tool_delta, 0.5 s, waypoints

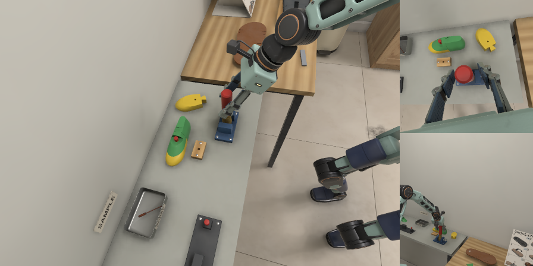R 18 537 414, -51 86 5, 9 0 100, 60. Camera 1472, -9 86 51, 99 11 0

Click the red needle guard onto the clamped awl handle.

R508500433500500488521
